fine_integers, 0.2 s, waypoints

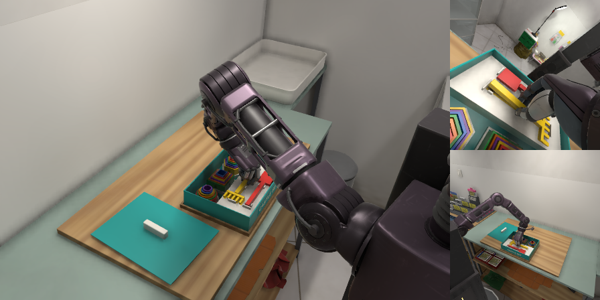R -134 -499 74, 0 0 -100, -22 98 0, 7, tips 13 27 105, 20 47 106, 5 47 106, -9 36 47, -18 35 43. Base. Camera 543 11 773, -61 -54 -58, -69 72 5
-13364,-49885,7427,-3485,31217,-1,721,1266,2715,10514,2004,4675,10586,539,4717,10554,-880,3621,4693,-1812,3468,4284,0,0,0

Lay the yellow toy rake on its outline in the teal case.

-13341,-49852,7395,-3481,31210,4,0,1388,4304,10017,1830,3941,10349,508,4024,10258,-852,3600,4696,-1777,3466,4288,-1,5,0
